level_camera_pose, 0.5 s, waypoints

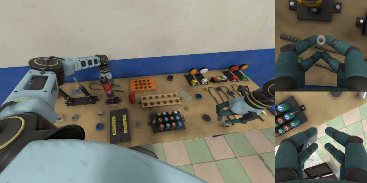R 392 407 150, 0 100 0, 94 0 -33, 14, tips 18 -15 131, 19 15 131, -19 15 131, -19 -14 131. L -228 582 456, 6 95 -30, -98 0 -17, 10, tips 18 13 131, 19 -13 131, -19 -6 130, -19 5 130. Base. Camera 1446, 0 81 58, 100 0 0
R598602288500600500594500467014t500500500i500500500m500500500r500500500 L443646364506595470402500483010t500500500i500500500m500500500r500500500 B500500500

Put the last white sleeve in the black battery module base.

R598602287500600500594500467015i500501500 L443601364506595470402500483000t500491497i500515494m500512494r500488494
